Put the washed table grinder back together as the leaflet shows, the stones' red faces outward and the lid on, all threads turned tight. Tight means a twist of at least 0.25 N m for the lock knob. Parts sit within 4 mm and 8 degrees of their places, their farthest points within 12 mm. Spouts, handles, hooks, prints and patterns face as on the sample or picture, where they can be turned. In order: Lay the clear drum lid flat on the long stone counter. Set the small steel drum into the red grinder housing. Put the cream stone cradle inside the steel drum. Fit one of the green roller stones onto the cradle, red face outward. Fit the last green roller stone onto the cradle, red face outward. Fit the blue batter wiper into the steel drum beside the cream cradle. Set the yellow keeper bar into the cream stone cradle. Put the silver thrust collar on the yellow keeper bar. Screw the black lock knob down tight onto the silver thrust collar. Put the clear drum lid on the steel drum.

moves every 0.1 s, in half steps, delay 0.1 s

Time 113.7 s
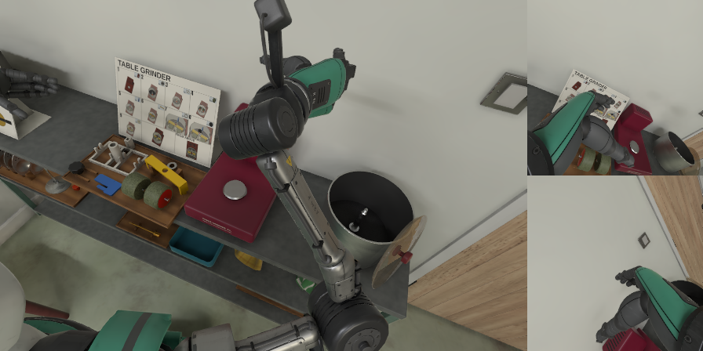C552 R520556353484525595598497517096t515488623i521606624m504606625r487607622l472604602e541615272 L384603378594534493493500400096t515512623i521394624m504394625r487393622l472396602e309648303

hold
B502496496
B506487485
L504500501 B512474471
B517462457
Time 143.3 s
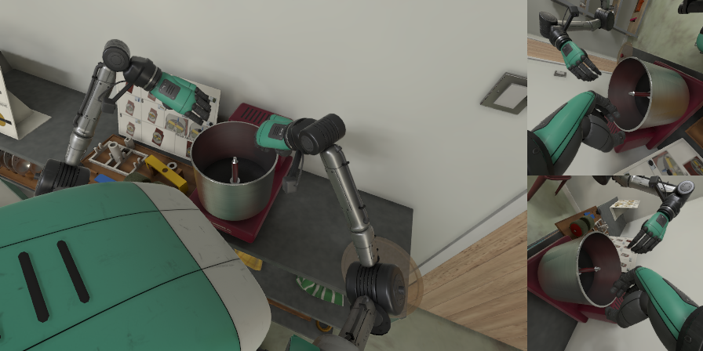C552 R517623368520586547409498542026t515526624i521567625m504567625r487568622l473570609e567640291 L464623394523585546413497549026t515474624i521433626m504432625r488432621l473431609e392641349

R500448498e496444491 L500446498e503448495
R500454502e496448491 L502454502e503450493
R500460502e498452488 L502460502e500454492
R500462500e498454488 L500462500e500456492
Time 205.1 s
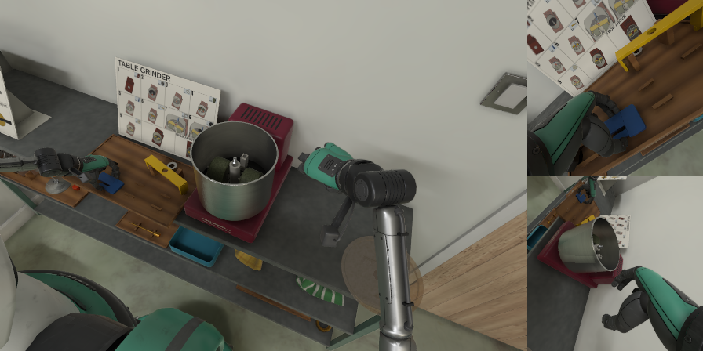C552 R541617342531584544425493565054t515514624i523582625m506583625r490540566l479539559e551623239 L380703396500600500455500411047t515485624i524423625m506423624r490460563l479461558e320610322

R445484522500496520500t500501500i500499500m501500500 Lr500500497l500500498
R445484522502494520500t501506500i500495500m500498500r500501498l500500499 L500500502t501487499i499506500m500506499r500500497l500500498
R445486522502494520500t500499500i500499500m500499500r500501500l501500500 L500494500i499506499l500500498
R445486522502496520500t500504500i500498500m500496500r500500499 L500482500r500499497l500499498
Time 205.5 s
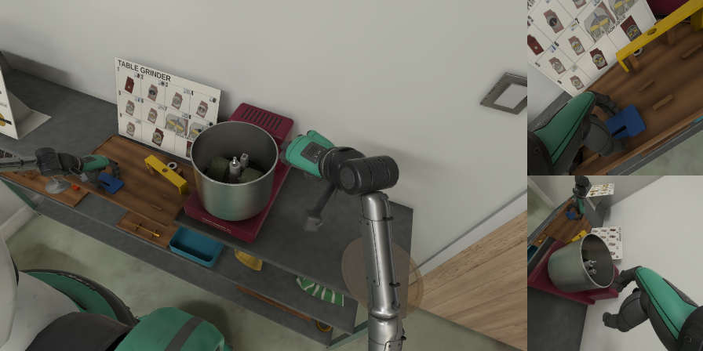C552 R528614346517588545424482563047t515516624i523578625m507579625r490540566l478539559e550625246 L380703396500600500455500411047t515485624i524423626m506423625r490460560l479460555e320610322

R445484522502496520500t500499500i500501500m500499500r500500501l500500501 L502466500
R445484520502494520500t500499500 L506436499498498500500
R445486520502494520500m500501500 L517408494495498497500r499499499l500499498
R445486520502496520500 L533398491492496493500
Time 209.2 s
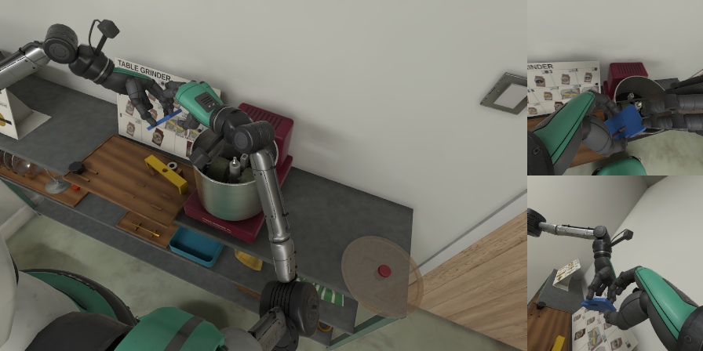C552 R458602372443568546449427545035t515521624i523572625m506572625r490540566l478539560e524642282 L447614380551573454467467411046t515484624i523423625m506423625r490457556l478459551e343602345

R480524514t500504500i500495500m500495500
R489512508t500504500i500495500m500495500
Rt500504500i500495500m500495500
Rt500504500i500495500m500495500
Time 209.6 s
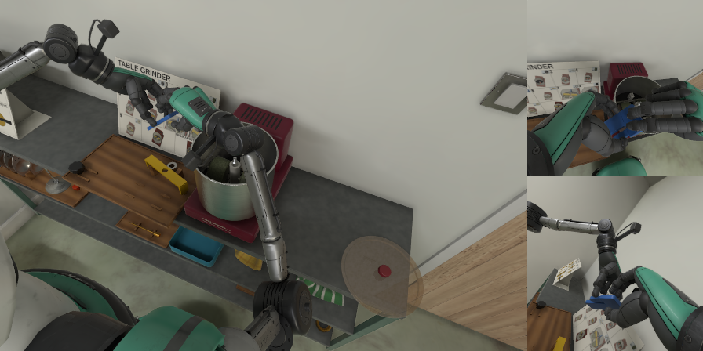C552 R455607375443568546449427545024t515526624i523566625m506565625r490540566l478539560e521644282 L447614380551573454467467411046t515484624i523423625m506423625r490457556l478459551e343602345

Rt500505500i500495500m500495500
Rt500505500i500495500m500495500
Rt500505500i500495500m500495500
Rt500505500i500494500m500495500
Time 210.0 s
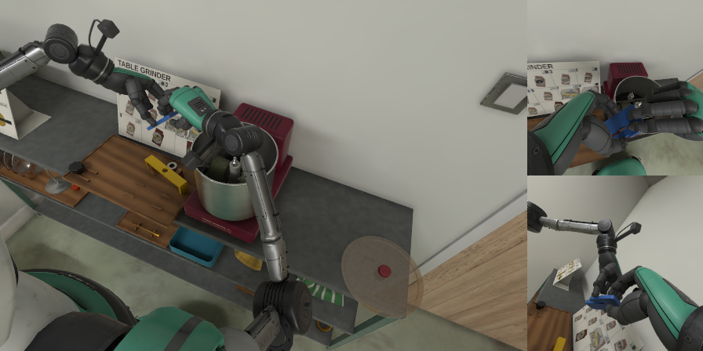C552 R455607375443568546449427545012t515531624i524559626m506559625r490540566l478539560e521644282 L447614380551573454467467411046t515484624i523423625m506423625r490457556l478459551e343602345

Rt500505500i500494500m500495500
Rt500505500i500494500m500495500
Rt500503499i500498499m500499499
R500500500t500508497i499497498m500498498r500500498l501500498
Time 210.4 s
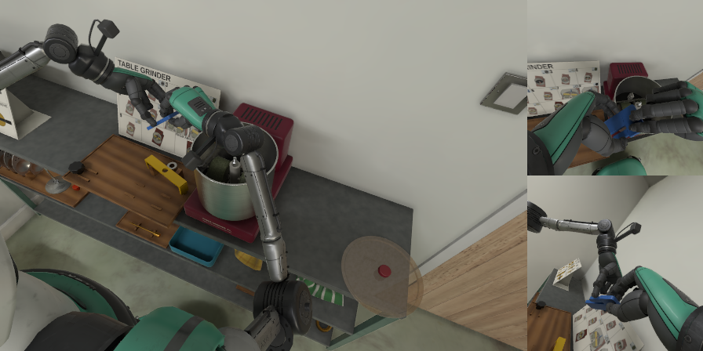C552 R455606375443568546449427545005t515534625i524554626m507554626r490540566l478539560e521643282 L447614380551573454467467411046t514484624i523423625m506423625r490457556l478459551e343602345

Rt501512496i499496498m499496497r500500497
Rt501512496i499495498m499495497l501500497
Ri498493497m499494497r500500497
Rr500500497l501500497 Lt501491499i500504500m500504499
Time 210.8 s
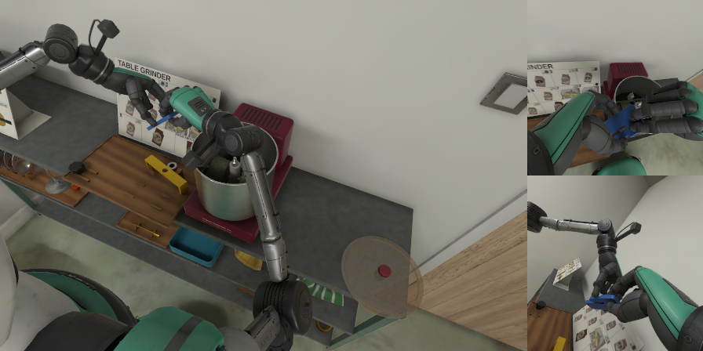C552 R455607375443568546449427545003t515536624i524555626m506555625r490540564l479539557e521644282 L447614380551573454467467411046t515484624i523423625m506423625r490457556l478459551e343602345

Rr500500497 Lt500497500i500501500m500501500
Ri499494498r500500497l500501498 L498498500t500501500i500499500m500499500
Rr500500497l500500498 Lt500501500i500499500m500499500
L498496502t500502500i500498500m500498500
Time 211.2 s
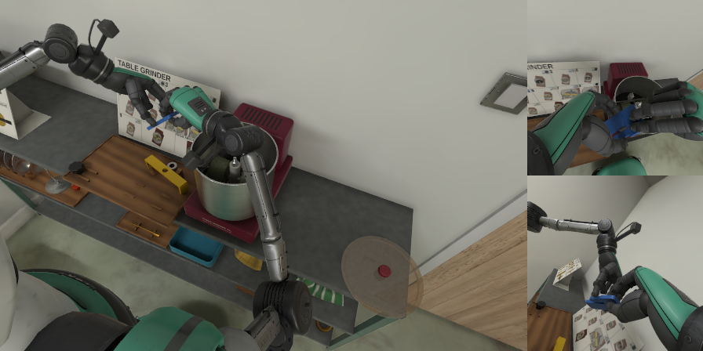C552 R455607375443568546449427545003t515536624i524554625m506555625r490540560l479540554e521644282 L447614380551573454467467411049t515486625i524422625m506422625r490457556l478459551e343602345

Rr500501497l500501498 Lt500502500i500498500m500498500
L498496500t500506500i500494500m500494500r500501502l500501502
L495494503t500507500i500492500m500492500r500502506l501502505
L491490506i500494500m500494500r500501505l500501504
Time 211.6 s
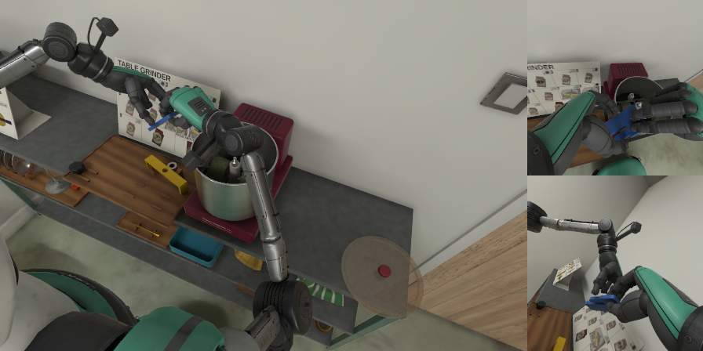C552 R455607375443568546449427545003t515536624i524554625m506555625r490541557l479541552e521644282 L447613381551573454467467411057t515490625i524417625m506417625r490458557l478459552e343602345

Rr500501499l500501499 L482480514500500502500e496486499
L474474524503502504500r500500502l500500502
L470492531509506506500r500500502
R502500500502500498500r499502499 L472520530514510509500r500500502
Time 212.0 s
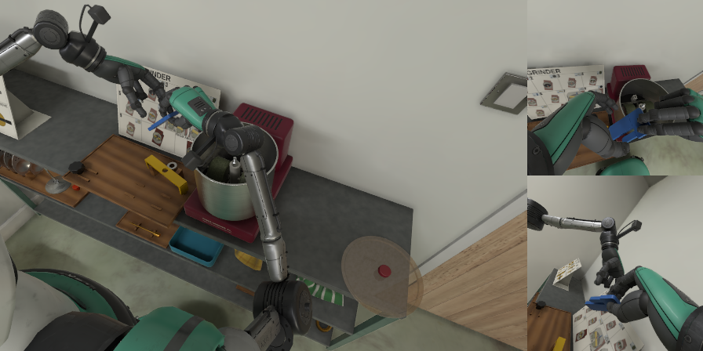C552 R455607375443568546449427545003t515536624i524554625m506555625r490542556l478542551e521643282 L443609385550574455467468411065t515494625i524413625m506413625r490459562l478460556e342600344

R509500504501500494500 L479544525517512513500r500500502l501500502
R518502508500498488500 L486560519519512514500r500500502
R530504514498498480500 L491568514519512514500
R541504518498498472500 L492570512519512512500r500501501l500500501
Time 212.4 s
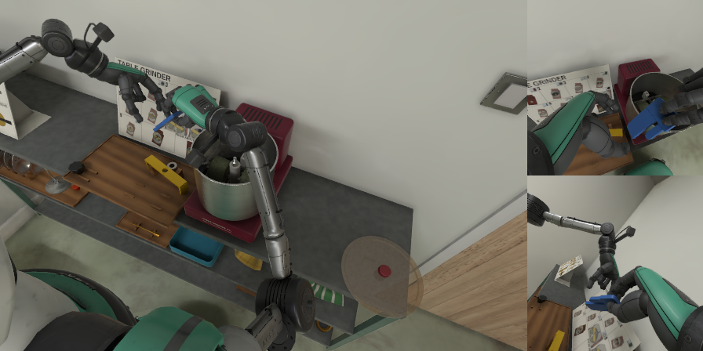C552 R457607376447572546444430544003t515536624i524554625m506555625r490543556l478542551e522642283 L438620390539584461462476411066t515494625i524413625m506413625r490459565l479460558e342601344

R549504520497498466500 L492568512519512512500r500501501
R552506522497496464500 L493568514519512512500
R552506522497496464500 L493568514519512514500
R550506522499496464500 L492570512519512514500e495510495
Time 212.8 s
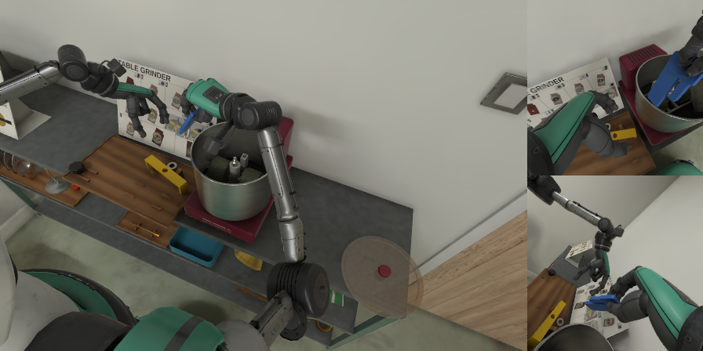C552 R468609381466583543427447544003t515536624i524554625m506555625r490543556l478542551e527633288 L436635393527592470455485412066t515494625i524413625m506413625r490460566l478461559e340605343

R550506522499496464500 L494570511519512512500e495508495
R550506522499498464500 L492568512519512512500
R550506522497498464500 L492568512519512512500
R550510524497498464500 L492570512519512512500
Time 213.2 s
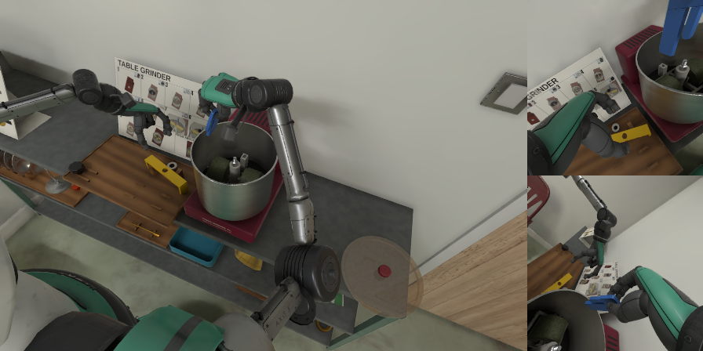C552 R480611386488590542415469543003t515536624i524554625m506555625r490543556l478542551e530623292 L434650396515597481448492415066t515494625i524413625m506413625r490460566l478460559e340608342

R550518524499496465500 L492570512519512512500
R550530526499496465500 L492572512519512514500
R543554528498498472500 L492570512519510512500
R534578528498498480500 L494570509515508511500
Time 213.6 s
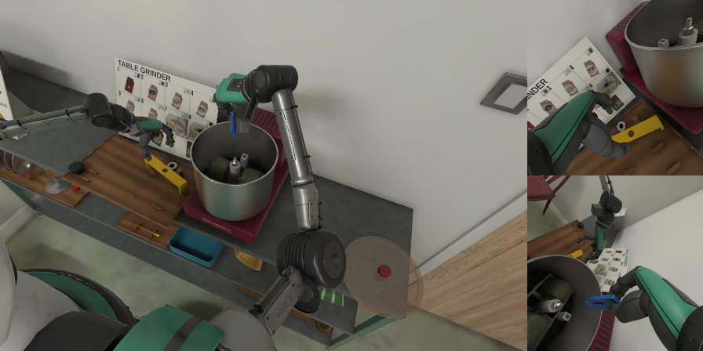C552 R491616391510591540409492541003t515536624i524554625m506555625r490543556l478542551e530616295 L432665399504600494441498419066t515494625i524413625m506413625r490460566l478460559e341612341

R521590524500500488500 L495564505509506506500
R510588520 L498554502507504503500
R505568513 L498540500
R502544508 L498526500
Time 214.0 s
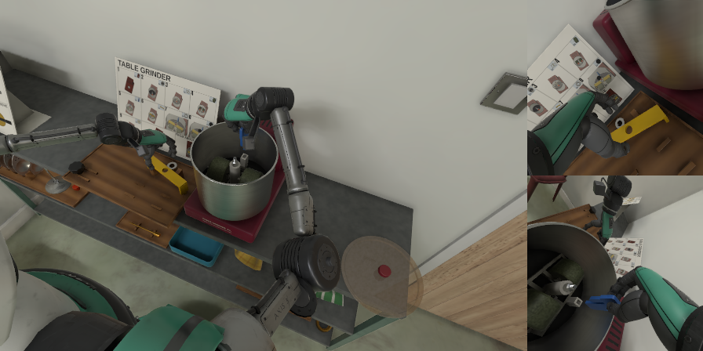C552 R496635396517590539409499541003t515536624i524554625m506555625r490543556l478542551e529620295 L431678401500600500438500422066t515494625i524413625m506413625r490460566l478460559e342616340

R501520504 L500512500
hold
hold
hold
Ri498493497m500495498
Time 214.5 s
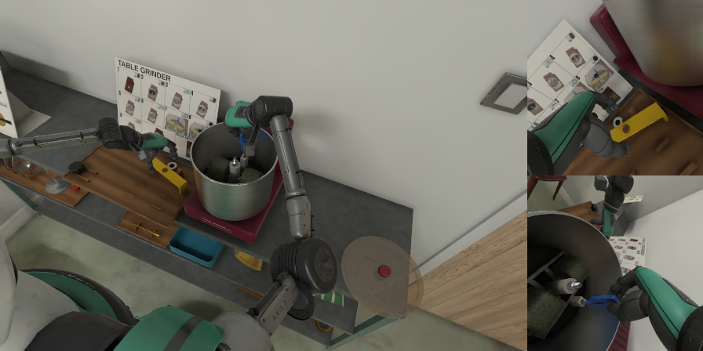C552 R496639397517590540409499541003t515536624i524554625m506555625r490543556l478542551e528622294 L431681401500600501438501422066t515494625i524413625m506413625r490460566l478460559e342618340

R502500502
R507500513500498502500
R513500522501496504500
R511506516501496506500
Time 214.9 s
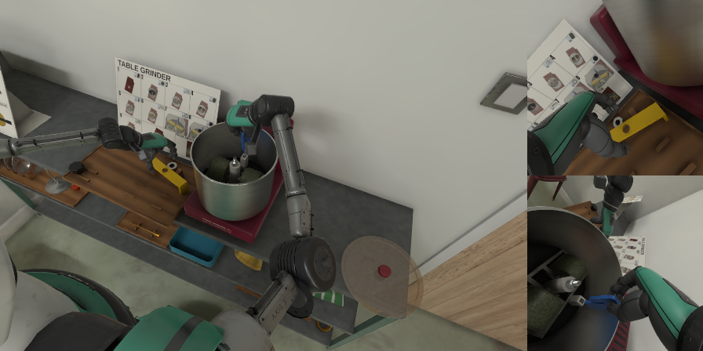C552 R497639400515590540408498540003t515536624i523554625m506555625r490543556l478542551e527621296 L431681401500600501438501422066t515494625i524413625m506413625r490460566l478460559e342618340

R507516505504498509500
R505530497507500513500
R507536494507500515500 L500498498
R509538494508500517500
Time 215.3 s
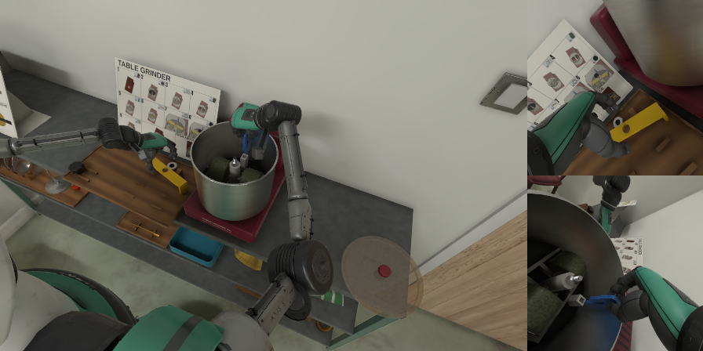C552 R498644400508590543408490539003t515536624i523554625m506555625r490543556l478542551e527624294 L430681401500600501438501422066t515494625i524413625m506413625r490460566l478460559e342618340

R509532494508500517500
R507522494504500511500
R505512497503500505500
R504504497
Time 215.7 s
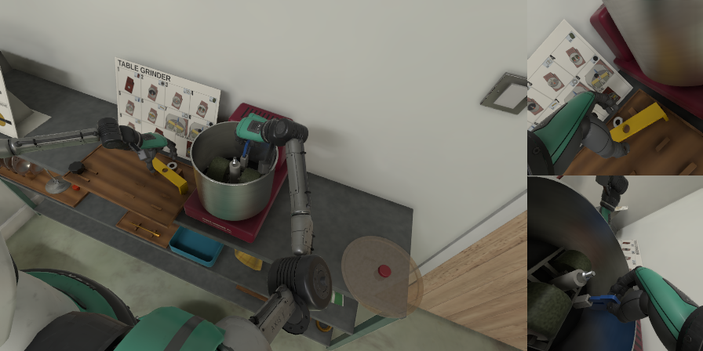C552 R500650399499588547410479538003t515536624i523554625m506555625r490543556l478542551e527630290 L430681401500600501438501422066t515494625i524413625m506413625r490460566l478460559e342618340

R505502497
R504500497498500498500
R502500500496500493500
R493500504492500483500
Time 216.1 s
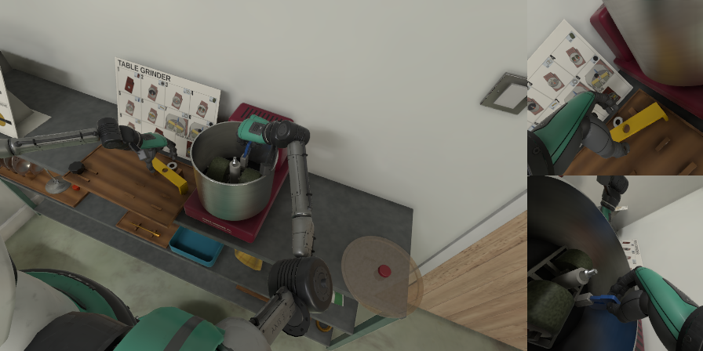C552 R501650399500589546410480538003t515536624i523554625m506554625r490543556l478542551e527630289 L430681401500600501438501422066t515494625i524413625m506413625r490460566l478460559e342618340

R483502506491500477500
R479506506492500479500
R485510505493500485500
R493510504
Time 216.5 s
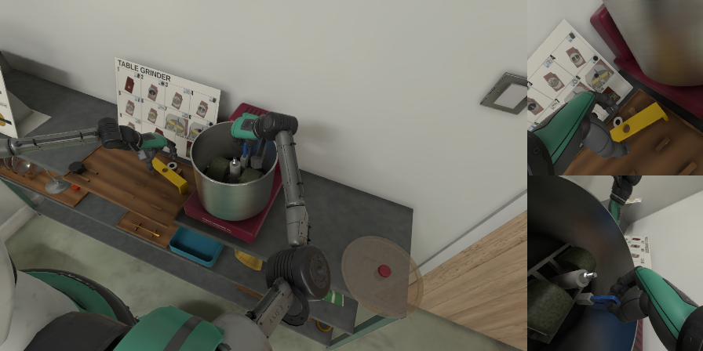C552 R498651400512590542408495539003t515536624i523554625m506554625r490543556l478542551e526627293 L430681401500600501438501422066t515494625i524413625m506413625r490460566l478460559e342618340

hold
hold
hold
R500514500t502514495m500494497
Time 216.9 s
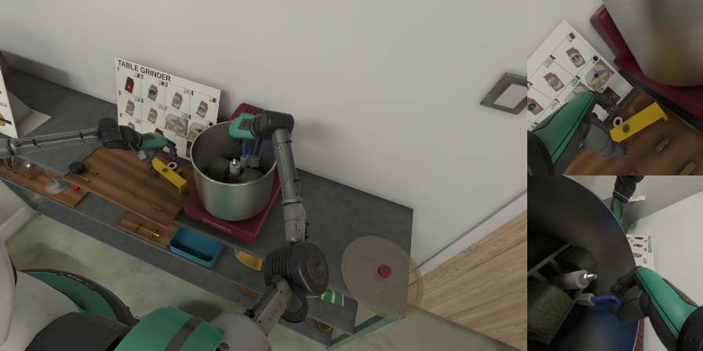C552 R498651400514590541408497539003t514536624i523554625m506554625r490543556l478542551e525626294 L430681401500600501438501422066t515494625i524413625m506413625r490460566l478460559e342618340

R500524500t503522491i498489496m499490495r500500501
R500530498t504525490i498487495m499489495
R502532500
R502530500r500500499
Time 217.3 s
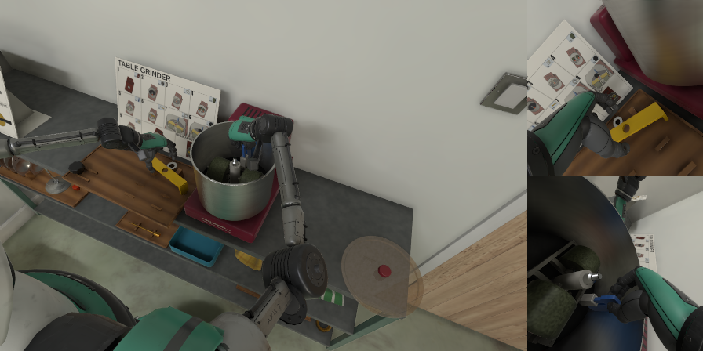C552 R497654400514590541408497539002t514536624i524553625m506554625r490543556l478542551e525628293 L430681401500600501438501422066t515494625i524413625m506413625r490460566l478460559e342618340

R502526500
R502524500
R502524500
R502524498
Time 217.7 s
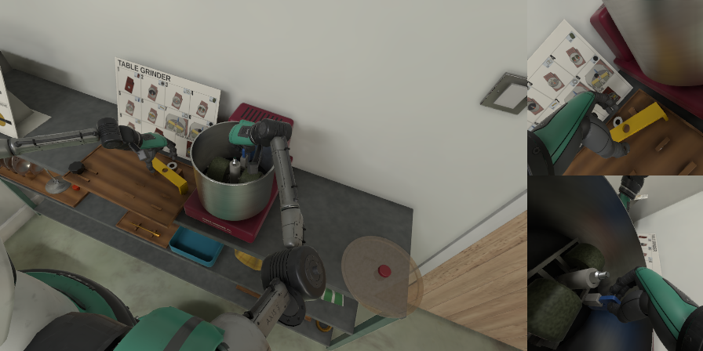C552 R497658401514590541408497539002t514536624i525553625m506554625r490543556l478542551e524629293 L430681401500600501438501422066t515494625i524413625m506413625r490460566l478460559e342618340

R502524498
hold
R502520498
Rt506525490m500488494
hold
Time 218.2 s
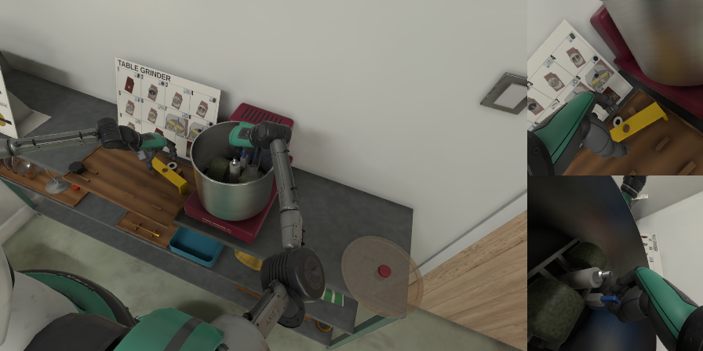C552 R497659401514590542408496539002t513536624i524553625m506554625r490543556l478542551e524630293 L430680401500600501438501422066t515494625i524413625m506413625r490460566l478460559e342618340

hold
R502518498496504499500
R502518498498510498500t507525489m497489494
R502518498498512500500
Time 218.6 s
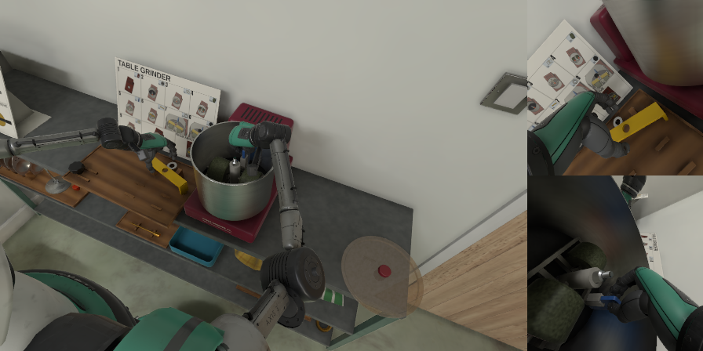C552 R497659401515590541408497540002t513536624i524552625m508554625r490543556l478542551e524630293 L430681401500600501438501422066t515494625i524413625m506413625r490460566l478460559e342618340

R504518497498512500500
hold
Rt509525490i496488495m500487494
hold
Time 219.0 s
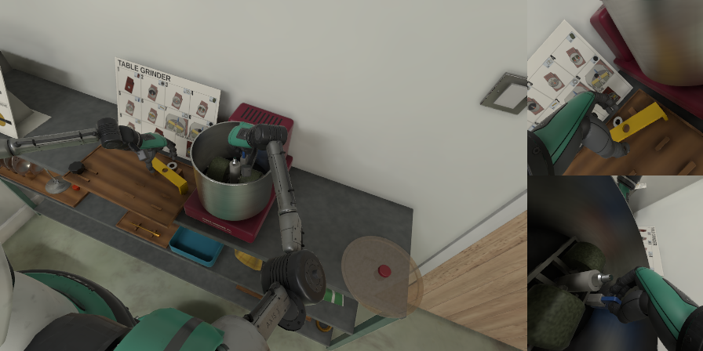C552 R497660400518590540411497546002t512536624i524552625m505555625r490543556l478542551e525631292 L430680401500600501438501422066t515494625i524413625m506413625r490460566l478460559e342618340

hold
Rt505513496i499494498m500493497 Lt500495500i500505500m500505500
Rt500501500i501500500m499500500 L500502502t500490500
R502514500t500499500i501501500m500501500 L500504502i500505500m500505500
Rt500499500i500502500m500502500 L502504502t500497500i500505500m500505500
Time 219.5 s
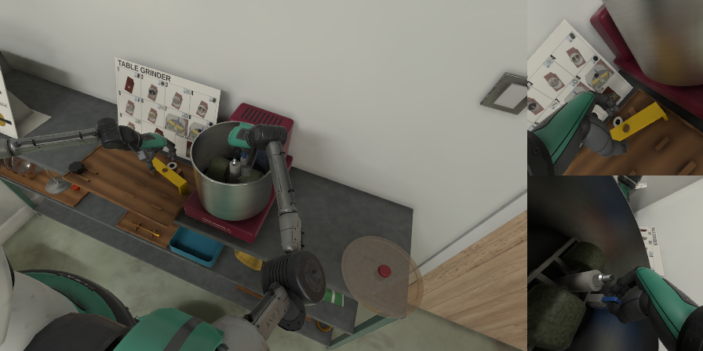C552 R497661400518590540411497546004t512535624i524553625m505556626r490543556l478542551e525631291 L430681401500600501438501422055t515487625i524417625m506417625r490460566l478460559e342618340

R502500502t501498499i500502499m500502499 L502502502t500502500i500501500m500502500
R502496500t501498500i500503500m500503500 L500502500t500497500i500502500m500502500
R502484500t501494500i501510500m500508500r500498504l500499503 L500504500t500499500i500502500m500502500
R500468500t502496500i500509500m501506500r500499504 L500508500i500502500
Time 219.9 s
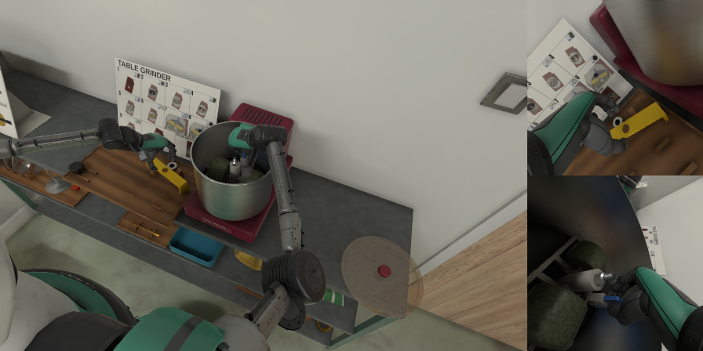C552 R498661400518590539412497547010t513533624i524556625m505559625r490543556l478542551e524631291 L430681401500600501438501422049t515485625i524420625m506420625r490460566l478460559e342618340

R500440500t502498500r500498507l501498506 L502512500t501494499i500504499m500505499r500500499l500500499
R500416500 L502516502t500498500i500501500m500501500r500500501l500501500e505500503
R502402498502500500500r500501503l500500503 L500520502t500501500r500500501
R506400491r500500502l500500502 L500522500t500502500r500500501
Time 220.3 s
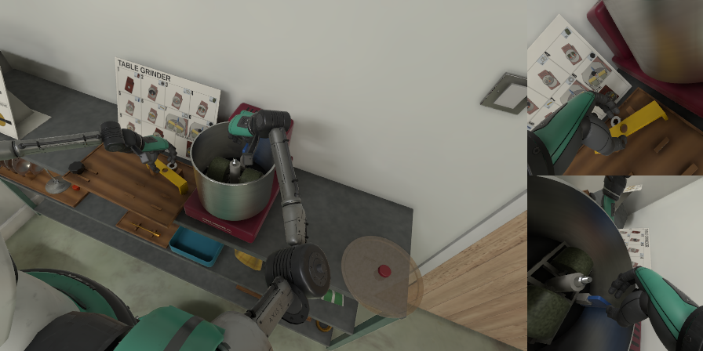C552 R498647400518590540412497547019t514530624i524564625m506564625r490541563l479539557e526627293 L431684401500600500438500422043t515482624i524423625m506424625r490460566l478461559e343618340

R523410473502504498500r500500502 L500530500l501500501
R541426453504506497500r500499502 L500532500
R556452433504508497500l501500501e554496446 L500522500
R564474423504508497500e559502431
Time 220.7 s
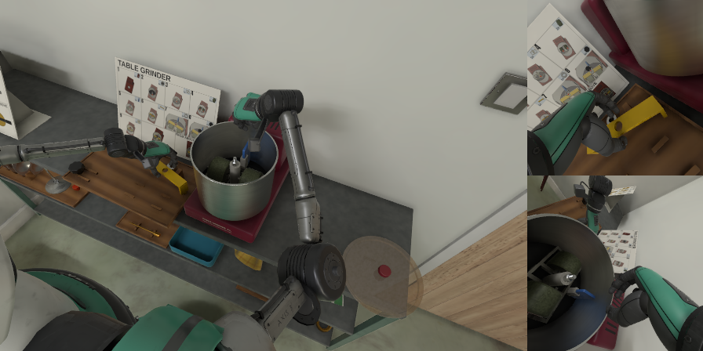C552 R505628391521589541413497550019t515530624i524564625m506564625r490541565l478539559e534621288 L431691401500600500438500422045t515483624i524423625m506423625r490460566l479461560e345621340

R567484421503510495500 L502500498
R567486421503510495500
R567486421503510495500
R567488421503508495500
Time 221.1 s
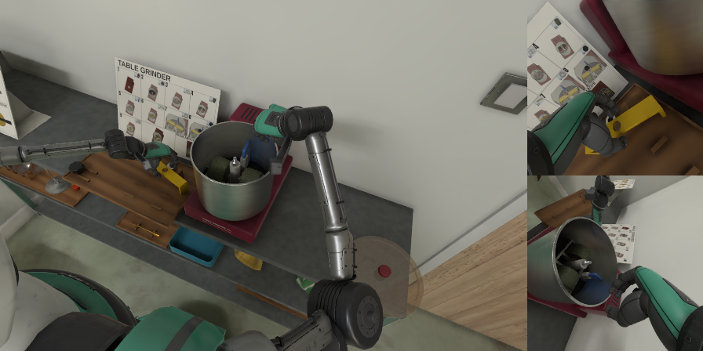C552 R518625377526587543417498555019t515530624i524564625m506564625r490541566l479539559e543622276 L431691401500600501438501422045t515483624i524423625m506423625r490460566l479461560e345621340

R567486421503508495500
R567486421503510495500
R568486423504510497500
R568486423502510498500
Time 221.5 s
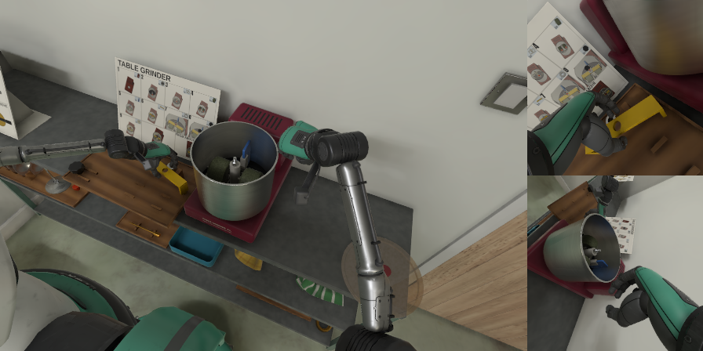C552 R533622360532584543421499561019t515530624i524564625m506564625r490541566l479539559e551620257 L431691401500600500438501422045t515483624i524423625m506423625r490460566l479461560e345621340

R566486425501510496500
R561488430503508495500
R544490446502506498500
R528492466500504498500
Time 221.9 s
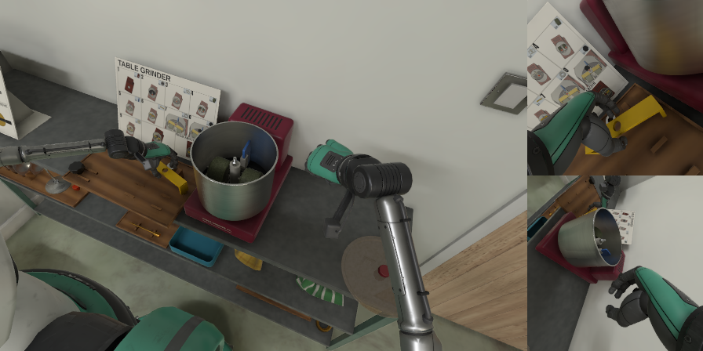C552 R547619345537582543425499566019t515530624i524564625m506564625r490541566l479539559e555610235 L431691401500600501438501422045t515483624i524423625m506423625r490460566l479461560e345621340

R513496485
hold
R500500500500500500500
hold
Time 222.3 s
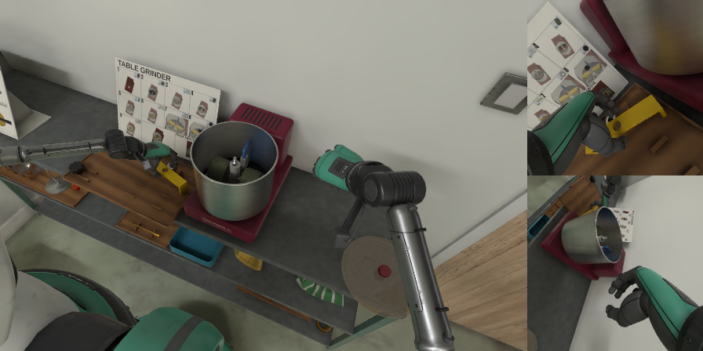C552 R549618342538582543425500567019t515530624i524564625m506564625r490541566l479539559e555603228 L431691401500600501438501422045t515483624i524423625m506423625r490460566l479461560e345621340

hold
hold
hold
Lt500494500i500506500m500506500
Lt500489500i500511500m500511500
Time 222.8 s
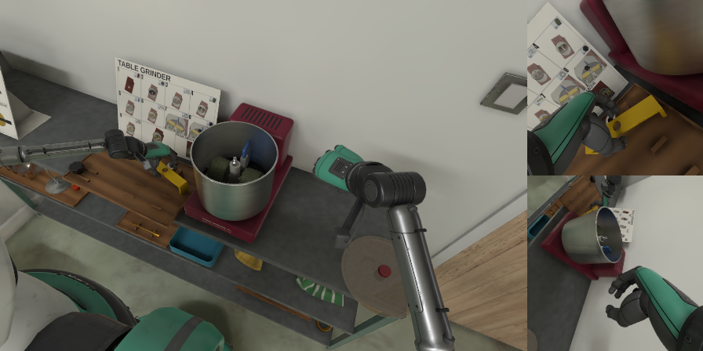C552 R549618341538582543425500567019t515530624i524564625m506564625r490541566l479539559e555603228 L431691401500600501438501422045t515483624i524423625m506423625r490460566l479461560e345621340

Lt500488500i500512500m500512500
Lt500493500i500505500m500504500
Lt500496499i500501499m500501499r500500499l500500499
Lt501489496i499504498m500504497r500500497l500500498
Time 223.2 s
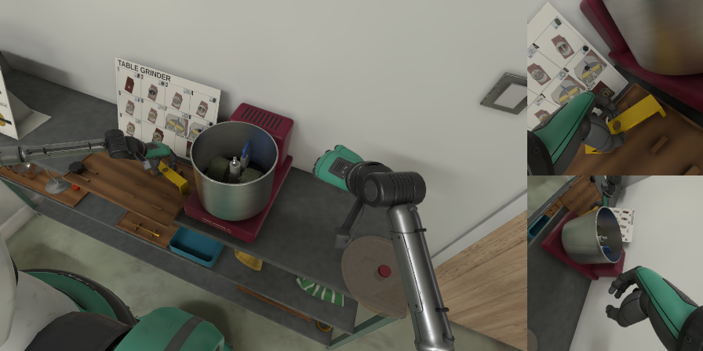C552 R549618341538582543425500567019t515530624i524564625m506564625r490541566l479539559e555603228 L431691401500600501438501422029t515476625i524432626m506432626r490460566l479461560e345621340

Lt502483494i499508497m500508496l501500497
Lt501484495r500500497
L500488500t501483496i499509498m499509497r500500497l501499497
L500470500r500500497
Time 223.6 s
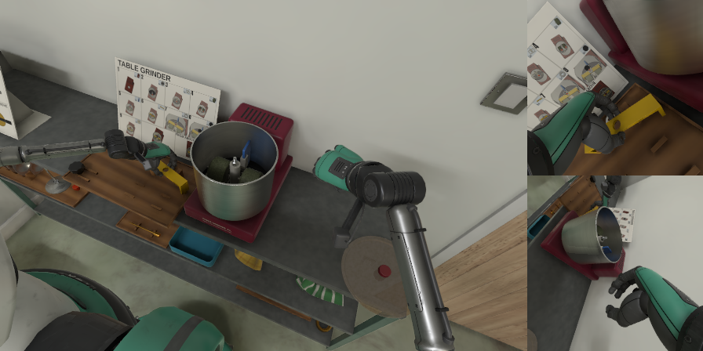C552 R549619342538582543425500567019t515530624i524564625m506564625r490541566l479539559e555603228 L431691401500600501438501422027t516474623i524432625m507432625r490460563l479461557e345621340

L500440500r500500497l500500498
L502412500502498500500r500500497l500500498
L506394501502496500500
L510386500504496497500m500508498r500499497l500499498e494462509
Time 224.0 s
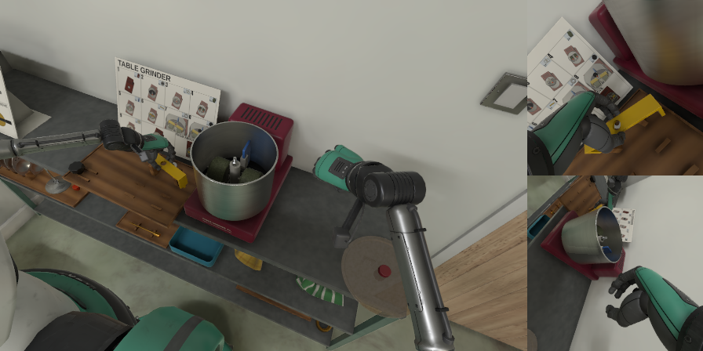C552 R549619342538582543425500567019t515530624i524564625m506564625r490541566l479539559e555603228 L431680401500600501438501421027t515474624i524432625m506432625r490460560l479461554e342617340

L512386500505494497500e496462509
L515386501505494497500e502464512
L515386501505494497500r499499499l500499499
L515386501505492497500
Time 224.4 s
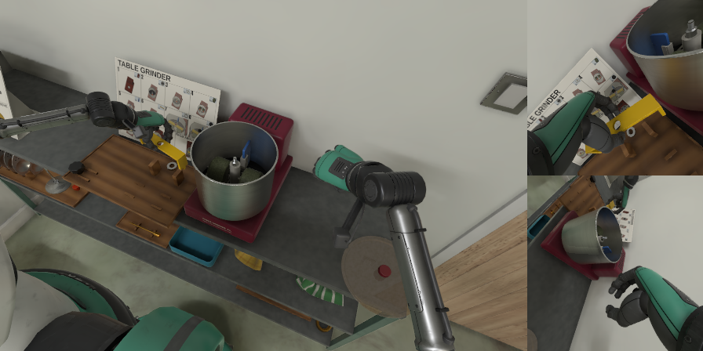C552 R549618341538582543425500567019t515530624i524564625m506564625r490541566l479539559e555603228 L434656402502600505442505419027t515474624i524432625m506432625r490459557l479460552e341610342

L514386499505492497500
L516386501505492497500r500499499l500499499
L531400500511494494500
L553424501520494486500
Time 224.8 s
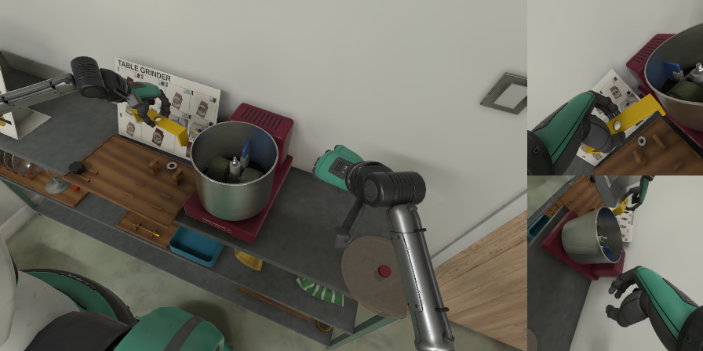C552 R549618341538582543425500567019t515530624i524564625m506564625r490541566l479539559e555603228 L437631402505599510447511416027t515474624i524432625m506432625r490458556l478459551e344604345

L576454501527494480500
L592480499528494478500e547514519
L600496491522494479500e559516520
L606500480510494481500e576512523
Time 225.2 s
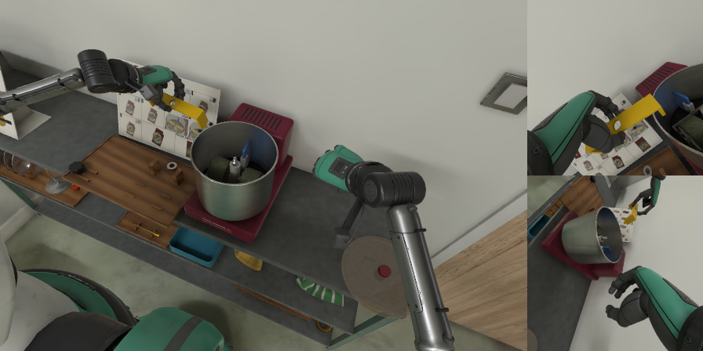C552 R549618341538582543425500567019t515530624i524564625m506564625r490541566l479539559e555603228 L452620403516595526453531417027t515474624i524432625m506432625r490458556l478458551e353604349

L606500468500494488500
L604498458494494491500
L599498447489494496500
L593502436484496501500
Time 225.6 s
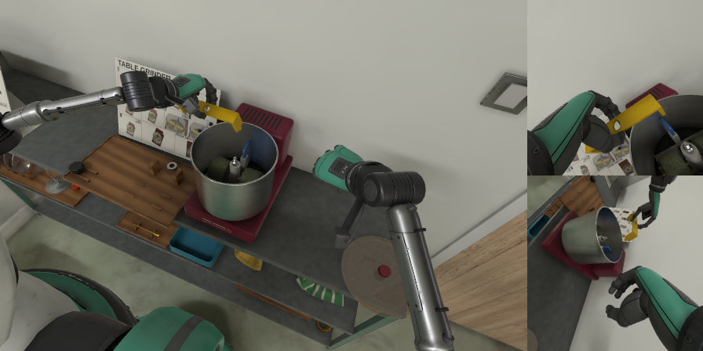C552 R549619342538582543425500567019t515530624i524564625m506564625r490541566l479539559e555603228 L475620397524592530460537416027t515474624i524432625m506432625r490458556l478458551e371606353

L575512439479496508500e588488500
L550528457475496517500
L528540480472498524500
L513548495473500526500
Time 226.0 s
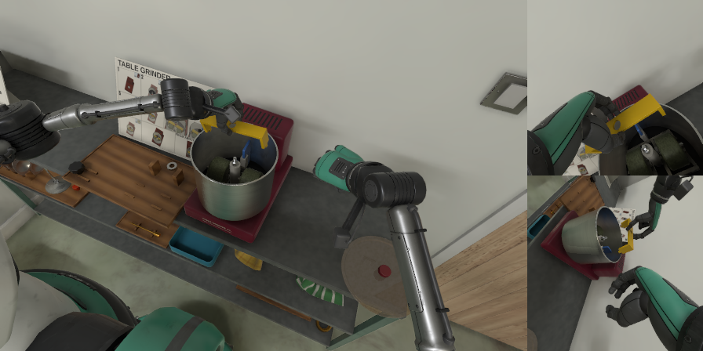C552 R549619341538582543425500567019t515530624i524564625m506564625r490541566l479539559e555603228 L491623385517597516462522410027t515474624i524432625m506432625r490458556l478458551e390604354

L505542503478500523500
L500530502485500517500
L500516500492502510500
L500506500
